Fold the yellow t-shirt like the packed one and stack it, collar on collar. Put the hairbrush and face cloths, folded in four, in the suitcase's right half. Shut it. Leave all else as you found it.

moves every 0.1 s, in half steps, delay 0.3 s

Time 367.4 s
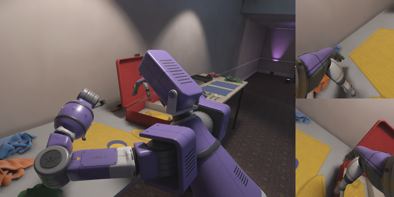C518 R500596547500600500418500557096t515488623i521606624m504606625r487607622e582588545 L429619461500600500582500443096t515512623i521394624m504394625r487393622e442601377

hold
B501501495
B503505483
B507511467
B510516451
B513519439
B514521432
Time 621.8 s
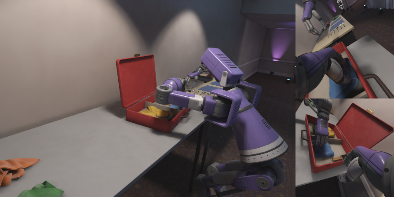C518 R603607682492600497404491474037t515521624i521572625m504573626r488572622e690589663 L580635625500600500454500411034t515478625i521429625m504429626r488428621e531589539

L495524503
L496512502
Li501500501
hold
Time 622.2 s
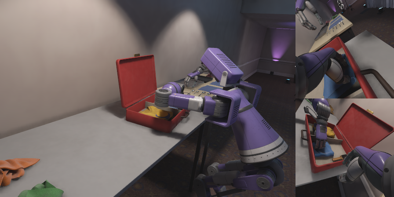C518 R603607682492600497404491474037t515521624i521572625m504573626r488572622e690589663 L579643625500600500454500411034t515478625i521429625m504429626r488428621e531594539

Li501499501
L499504498m500500499
L499490498t500501500i500499500
L500472500
L498452501
L498436501m500500501
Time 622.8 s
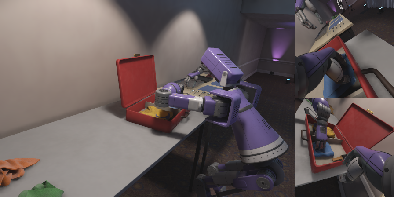C518 R603607682492600497404491474037t515521624i521572625m504573626r488572622e690589663 L579643626500600501454501411033t515477624i521429626m504429625r488428621e531594539

L496430500502496499500
L490432498502494499500e500460491
L481434494504490498500
L473438486504488498500
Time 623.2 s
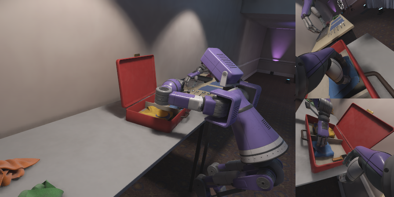C518 R603607682492600497404491474037t515521624i521572625m504573626r488572622e690589663 L578634626500600500454500411035t515478624i521428626m504429625r488428621e531590539

L467446483504488498500
L465452484504490498500
L473466486504492498500
L479476490502494499500
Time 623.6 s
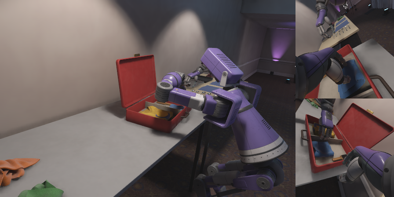C518 R603607682492600497404491474037t515521624i521572625m504573626r488572622e690589663 L575620624501600502460503408035t515478624i521428626m504429626r488428621e531583536

L488488495
hold
hold
hold
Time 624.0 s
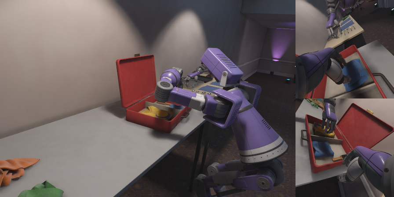C518 R603607682492600497404491474037t515521624i521572625m504573626r488572622e690589663 L569612621502600505466505406035t515478624i521428626m504429626r488428621e530581530

B500501500
B500503501
B500505501
B500507502
B501509502
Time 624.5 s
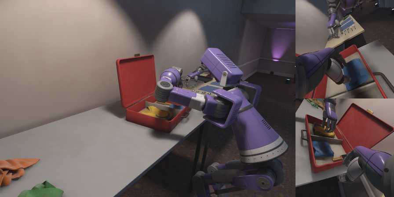C518 R603607682492600497404491474037t515521624i521572625m504573626r488572622e690589662 L568612621502600505466505406035t515478624i521428626m504429626r488428621e530581530

B501511503
B501513503
B501515504
B501518505
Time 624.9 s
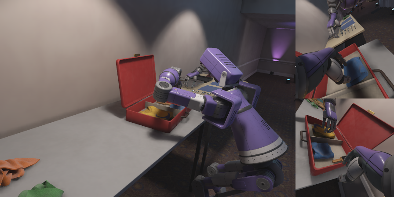C518 R600607679492600497404491474037t515521624i521572625m504573626r488572622e688589661 L566612618502600505466505406035t515478624i521428626m504429626r488428621e528581527

B501520505
L499500498 B501521505
B501522506
B501524506
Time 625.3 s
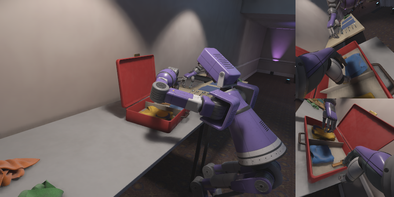C518 R593607674492600497404491472037t515521624i521572625m504573626r488572622e682589657 L560612613502600505468505406035t515478624i521428626m504429626r488428621e523581521

B501526507
B501528507
B502529507
B502530508
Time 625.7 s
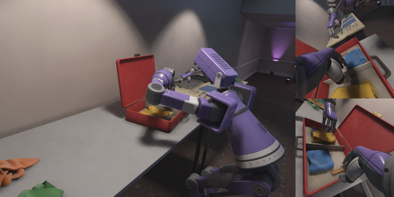C518 R584607666492600497405491471037t515521624i521572625m504573626r488572622e673589651 L551612604502600505469505405035t515478624i521428626m504429626r488428621e517581512

B502532508
B501534509
B501535509
B502536509
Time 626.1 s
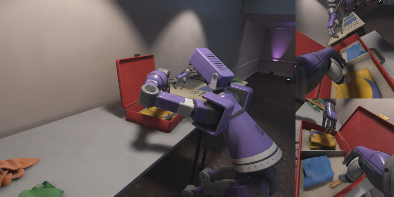C518 R572607656492600497405491469037t515521624i521572625m504573626r488572622e662589642 L541612593502600505471505404035t515478624i521428626m504429626r488428621e509581501

B502537509
B502538510
B502538510
B502539510
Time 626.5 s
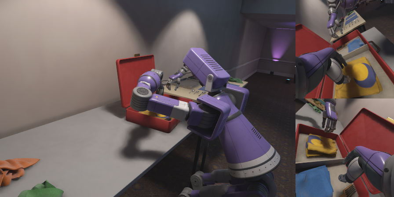C518 R558607643492600497406491466037t515521624i521572625m504573626r488572622e648589632 L529612579501600505474505404035t515478624i521428626m504429626r488428621e499581487

B502540510
B502541511
B502541511
B502541510
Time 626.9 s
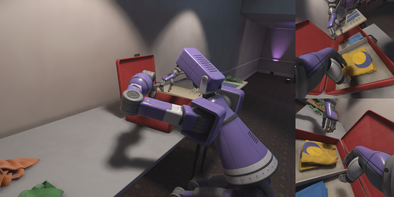C518 R543607629492600496407491463037t515521624i521572625m504573626r488572622e634589621 L516612564501600505477505403035t515478624i521428626m504429626r488428621e489581471

B502541510
B502542511
B502542511
B502542511
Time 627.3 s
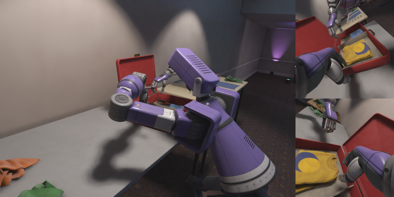C518 R528607613492600496409491461037t515521624i521572625m504573626r488572622e619589607 L503612547501600505480505402035t515478624i521428626m504429626r488428621e479581453

B502542510
B502542511
B502540510
B501540510
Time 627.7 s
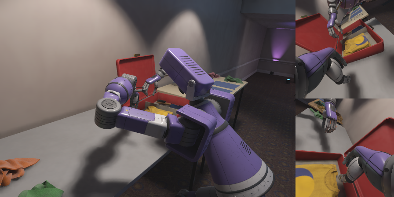C518 R513607596492600496410491458037t515521624i521572625m504573626r488572622e604589594 L490612530501600505483505402035t515478624i521428626m504429626r488428621e469581435

B501540510
B502540511
B502539510
B502538510
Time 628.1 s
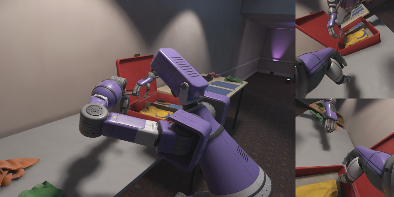C518 R499607579492600496411491455037t515521624i521572625m504573626r488572622e590589580 L478612513501600505486505401035t515478624i521428626m504429626r488428621e460581417

B502537509
B502536509
B502535509
B502534509
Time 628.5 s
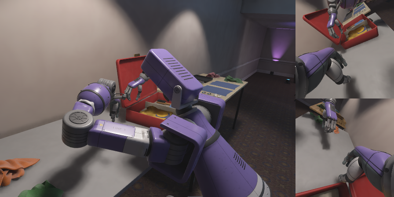C518 R486607563493600495413491452037t515521624i521572625m504573626r488572622e577589566 L467612496501600505489505401035t515478624i521428626m504429626r488428621e451581400

B501532508
B501530508
B501529508
B502528507
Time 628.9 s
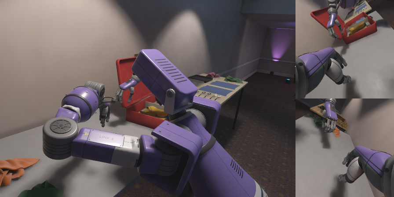C518 R474607548493600495414491450037t515521624i521572625m504573626r488572622e565589553 L457612480501600505491505400035t515478624i521428626m504429626r488428621e444581384

B502527506
B501525506
B501523506
B501521506
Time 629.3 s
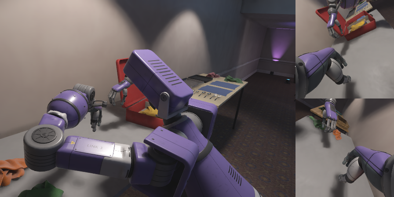C518 R466607535493600495415491448037t515521624i521572625m504573626r488572622e556589543 L450612467500600505494505400035t515478624i521428626m504429626r488428621e439581370

B501519505
B501517505
B501516504
B501514503
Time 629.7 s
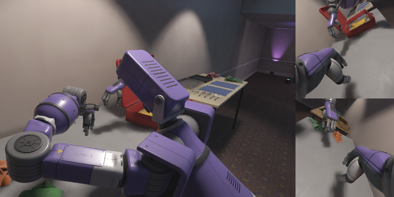C518 R459607525493600495416491447037t515521624i521572625m504573626r488572622e548589534 L444612457500600505495505400035t515478624i521428626m504429626r488428621e435581359

B501512503
B500510503
B500507502
B500505501
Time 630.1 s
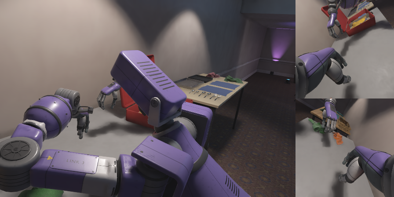C518 R454607519493600495416491446037t515521624i521572625m504573626r488572622e544589528 L440612450500600505496505400035t515478624i521428626m504429626r488428621e432581352

B500503501
hold
hold
hold
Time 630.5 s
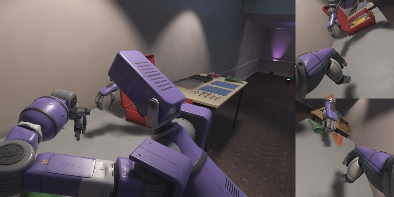C518 R452607516493600495417491445037t515521624i521572625m504573626r488572622e541589525 L439612447500600505497505400035t515478624i521428626m504429626r488428621e431581348

hold
hold
L481502503500502500500t500499500i500501500m500501500r500501500
L462504503498506501500
L440508505498508501500
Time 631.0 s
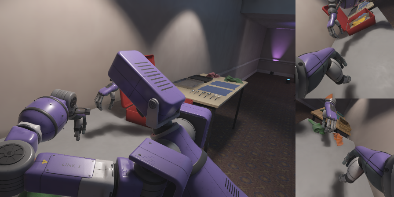C518 R452607516493600495417491445037t515521624i521572625m504573626r488572622e541589524 L439612447500600505497505400035t515478624i521428626m504429626r488428621e431581348

L426512508498510501500i500501500
L422518509497512499500
L424524508497514499500
L423528507496514502500e497514535
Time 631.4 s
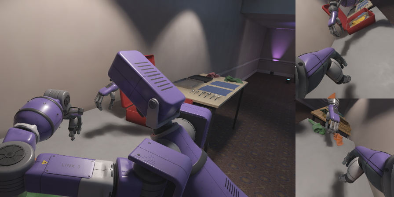C518 R452607516493600495417491445037t515521624i521572625m504573626r488572622e541589524 L431613448500600504494504400033t515477624i521429626m504430626r488429621e430583350

L426532508497512504500e499510538
L426534508496512502500
L428538508498512501500
L428542508498512501500
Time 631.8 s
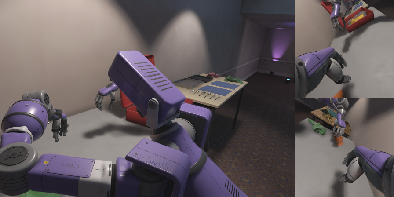C518 R452607516493600495417491445037t515521624i521572625m504573626r488572622e541589524 L415617449501600502484502401033t515477624i521430626m504430626r488429621e429587356

L429546506499512503500
L436550505499512503500
L442556504499512503500
L460562504498510501500
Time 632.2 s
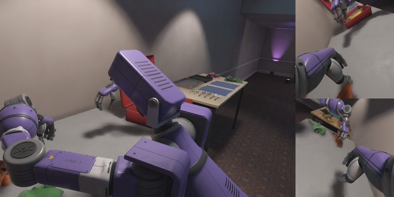C518 R452607515493600495417491445037t515521624i521572625m504573626r488572622e541588524 L400625451501600500475501403033t515477624i521430626m504430626r488429621e430590368

L477562503
L487552500501502502500
L493540499e505516515
L498518501
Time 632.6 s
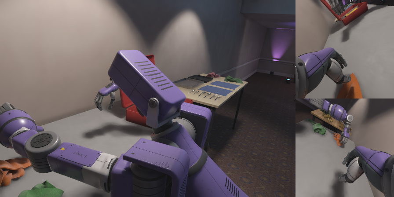C518 R452607516493600495417491445037t515521624i521572625m504573626r488572622e541588524 L388637452501600500467500406032t515477624i521430626m504430626r488429621e434593386

L498506501
hold
hold
L500508500
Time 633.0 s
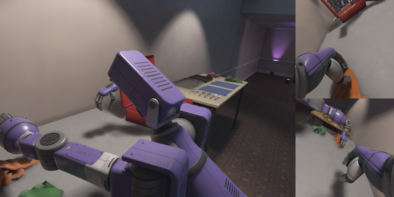C518 R452607516493600495417491445037t515521624i521572625m504573626r488572622e541589524 L387646452500600500466500406032t515477624i521430626m504430626r488429621e436596390

L500516500
L500518500
L500514500
L500510500
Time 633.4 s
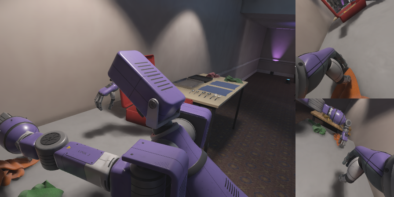C518 R452607515493600495417491445037t515521624i521572625m504573626r488572622e541589524 L386646452500600500466500406032t515477624i521430626m504430626r488429621e436596391

hold
Lt500499500
hold
L500506500
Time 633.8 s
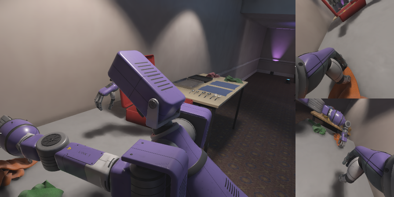C518 R452607515493600495417491445037t515521624i521572625m504573626r488572622e541589524 L387648452500600500466500406032t515477624i521430626m504430626r488429621e436597392

hold
Lt500497500i500504500m500503500r500502500
Lt500495500i500506500m500506500r500505500
Li500506500
L500506500500500500500t500494500i500506500m500506500r500505500
Lt500494500i500506500m500506500r500505500
Lt500494500i500506500m500506500r500505500
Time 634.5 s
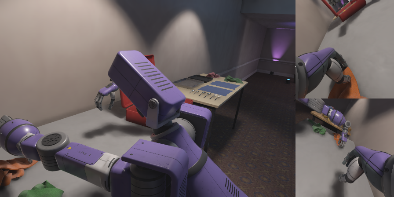C518 R452607515493600495417491445037t515521624i521572625m504573626r488572622e541589524 L387648452500600500466500406028t515476625i521433626m504433626r488432621e436597392

Lt500494500i500507500m500506500r500505500
Lt501494500i500507500m500506500r500505500
Lt501493499i500507499m500506499r500505500
Lt501493499i500507498m500506499r500505500
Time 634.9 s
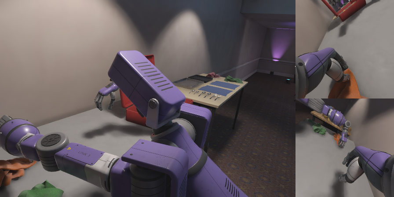C518 R452607515493600495417491445037t515521624i521572625m504573626r488572622e541589524 L387648452500600500466500406016t514471625i521441626m504440626r488438621e436597391

Lt500493500i500506499m500506500r500505500
Lt500499500m500505500r500505500
Lt500496499i499503499m500501499r500506500
Lt502478492i498513495m501507496r500506500
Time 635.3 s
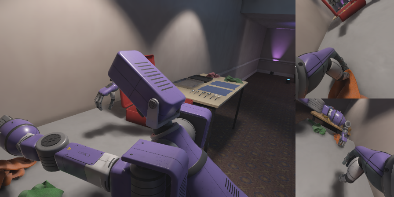C518 R452607515493600495417491445037t515521624i521572625m504573626r488572622e541589524 L387648452500600500466500406004t515467625i521448626m504447625r488444622e436597391

Lt505461482i497521490m501511494
L499508498t508451471i497527484m501514492
hold
Li496528484
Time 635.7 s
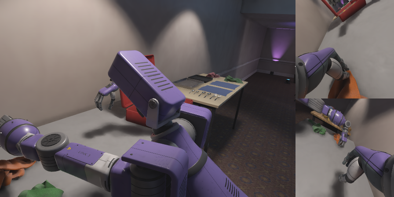C518 R452607515493600495417491445037t515521624i521572625m504573626r488572622e541589524 L387648452500600500466500406001t514466625i521450625m504451625r487451622e436597391

Lt507454472
hold
hold
L500496500
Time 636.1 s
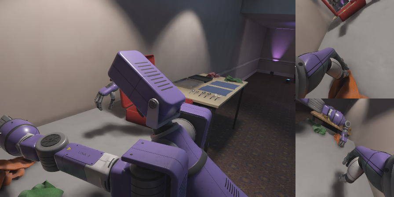C518 R452607515493600495417491445037t515521624i521572625m504573626r488572622e541589524 L386648452500600500466500406000t515463624i522450626m505451625r487453622e436597391

L502484499
L502468499
L503454496502500499500
L505448496507500496500
L506448495512500497500
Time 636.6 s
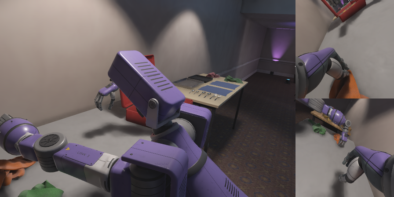C518 R452607516493600495417491445037t515521624i521572625m504573626r488572622e541589524 L387646452500600500466500406000t515463624i522450626m505451625r487453622e436597390

L508452494513500496500
L508454494513500494500
L509456496513500494500
L511458495513500496500
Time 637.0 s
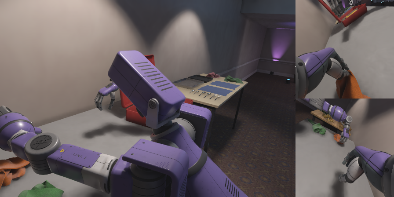C518 R452607516493600495417491445037t515521624i521572625m504573626r488572622e541589524 L388636451501600506466506406000t515463624i522450626m505451625r487453622e433594383

L509468496509500496500
L507478496505500497500
L504490500504500498500
hold
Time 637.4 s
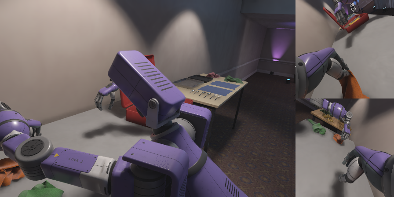C518 R452607516493600495417491445037t515521624i521572625m504573626r488572622e541589524 L390626450505599515466515407000t515463624i522450626m505451625r487453622e431593376

hold
L500498500
R500502500496504500500 L502488499502500499500
R503502501489510501500 L502476499504500498500
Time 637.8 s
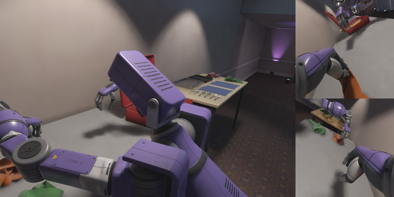C518 R452607515493600495417491445037t515521624i521572625m504573626r488572622e541589524 L391624450506598517466518407000t515463624i522450626m505451625r487453622e430593374

R504504500483516502500 L504464498507500496500
R504504500480520501500 L505454497510502497500e497480490
R504506500478522500500 L505448497512502497500
R504506500478522500500 L509448500510500497500
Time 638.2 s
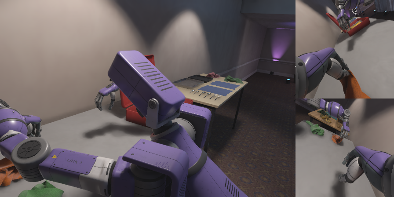C518 R453607515492599490414488450037t515521624i521572625m504573626r488572622e542589525 L391621450507598518467520408000t515463624i522450626m505451625r487453622e430593373

R505506502476522501500 L510450502511500495500
R507506501479520502500 L510450502511502495500
R506506499479520502500 L510452502511502495500
R504506500478522500500 L512452501510500497500
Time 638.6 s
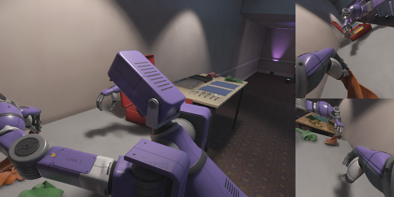C518 R453608515490597476408482466037t515521624i521572625m504573626r488572622e547591525 L393610450509596526466527410000t515463624i522449626m505451625r487453622e430589371

R504506500478522500500 L512452501510500497500
R506506499478520500500 L513452503509502496500
R506506499479520502500 L513452505509502496500
R507508501479522502500 L516454505509502496500
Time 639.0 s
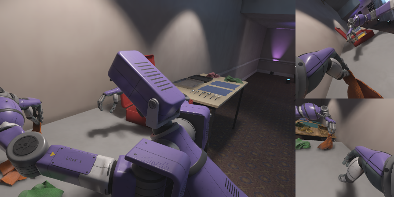C518 R454609514484591463404477484037t515521624i521572625m504573626r488572622e553593525 L395600451512594533467535412000t515463624i522449626m505451625r487453622e430587370

R506508499478522500500 L517452507508502498500e503478496
R506506499476522501500 L521452510508502498500
R506506499477520503500 L521452512507500496500
R506508499479520502500 L521454512509502496500
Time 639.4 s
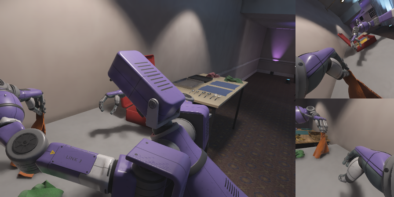C518 R455610514477584452403475504037t515521624i521572625m504573626r488572622e560593524 L398590452516591539467542415000t515463624i522449626m505451625r487453622e430584370

R506508499478522500500 L522454514509502496500
R508508498478522500500 L522456514509502496500
R507506496478522500500 L524458513507502496500
R506508499479520502500 L524462513508502498500
